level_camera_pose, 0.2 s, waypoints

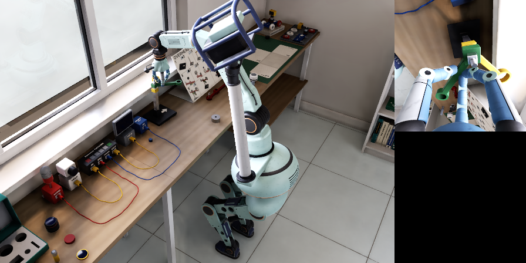R -189 1086 1746, 2 100 1, -22 -1 98, 7, tips 0 -14 145, 4 9 142, -5 9 141. Base. Camera 1309, 0 63 78, 100 0 0
R453772687502600501478499598007t500500500i500500500m500500500 B500500500

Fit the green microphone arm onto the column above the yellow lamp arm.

R453773687502600501478499598046t500540467i465473454m533474458
